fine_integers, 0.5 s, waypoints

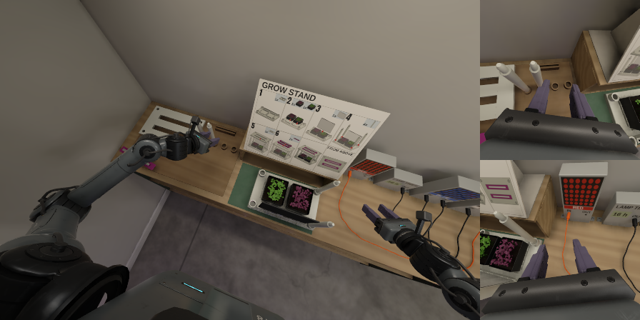R 437 -428 205, 66 24 -71, 34 -94 0, 50. L 504 254 209, 68 -20 -71, -28 -96 0, 40. Base. Head 20 69. Camera 213 19 853, 34 12 -93, 34 -94 0
43726,-42814,20535,-27423,-4843,-11365,4979,50386,25394,20857,27783,-3932,11451,4035,0,0,0,3500,11990

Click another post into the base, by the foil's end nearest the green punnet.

43713,-42816,20514,-27428,-4841,-11361,4979,52036,30536,20667,28277,-2536,11691,4035,-1,-11,0,3504,11989
